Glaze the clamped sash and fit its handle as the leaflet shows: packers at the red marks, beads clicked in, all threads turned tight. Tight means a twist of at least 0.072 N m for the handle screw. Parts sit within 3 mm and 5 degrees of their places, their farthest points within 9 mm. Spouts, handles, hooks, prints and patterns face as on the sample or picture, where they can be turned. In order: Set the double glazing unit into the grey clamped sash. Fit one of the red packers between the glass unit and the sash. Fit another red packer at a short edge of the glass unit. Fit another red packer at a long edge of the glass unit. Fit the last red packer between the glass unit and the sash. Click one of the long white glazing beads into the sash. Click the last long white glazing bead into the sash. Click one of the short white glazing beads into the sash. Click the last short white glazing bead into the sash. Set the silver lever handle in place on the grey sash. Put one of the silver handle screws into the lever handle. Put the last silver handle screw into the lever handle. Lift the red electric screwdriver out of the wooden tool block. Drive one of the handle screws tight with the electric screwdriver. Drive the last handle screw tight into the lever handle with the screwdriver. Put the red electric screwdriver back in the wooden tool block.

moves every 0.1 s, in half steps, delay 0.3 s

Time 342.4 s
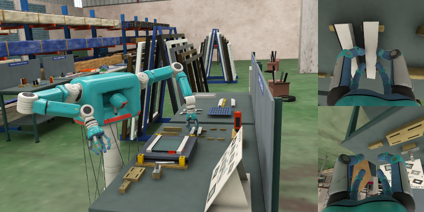C513 R425632607540581458591458506044t500471623i528500623m500529623r471500623e334570618 L554668785507600499413505450036t500523623i526500623m500474623r476500623e530563831

L500494500
L500484500
L497464499
L496446495500498500500
L490430480500490500500
L481422460502484499500
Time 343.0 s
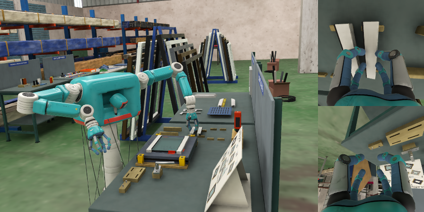C513 R425632607540581458591458506044t500471623i528500623m500529623r471500623e334570618 L554667785506600499414505450034t500522622i526500623m500474623r476500623e529563832

L469430434504476501500
L459442416506468500500e529504459
L455456401506462498500e543516436
L452466393505458496500e550526418
L449478388506458498500e552534398
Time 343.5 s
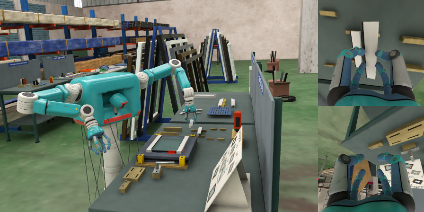C513 R425632607540581458591458506044t500471623i528500623m500529623r471500623e334570618 L550650776506600501420506441034t500522622i526500623m500474623r476500623e528557832

L448486386505456496500
L448494386507456496500
L447496389507456496500
L446496387505456494500
L446496387504456492500
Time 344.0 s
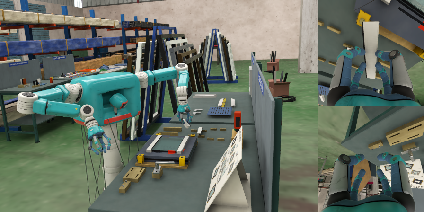C513 R425632607540581458591458506044t500471623i528500623m500529623r471500623e334570618 L539643750507599509444511418034t500522622i526500623m500474623r476500623e540564809

L446498387506458492500e484520360
L446498387506458492500e472514362
L446498387505458490500
L445498389505458490500
L446496387503458489500
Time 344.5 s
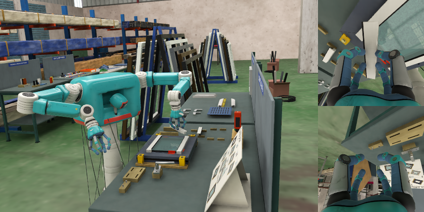C513 R425632607540581458591458506044t500471623i528500623m500529623r471500623e334570618 L524643716507598519485520403034t500522622i526500623m500474623r476500623e542572772

L447502389505458488500
L449504388505460488500
L450506394505462488500
L459512414503468491500
L470518436501476491500
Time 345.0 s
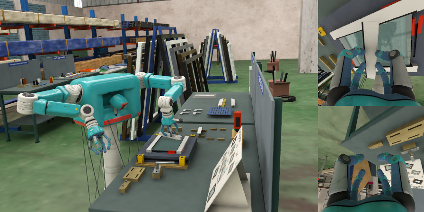C513 R425632607540581458591458506044t500471623i528500623m500529623r471500623e334571618 L511644689507596527521525405034t500522622i526500623m500474623r476500623e527576738

L482522464500486494500
L493524483
L498520494
L499512498
hold
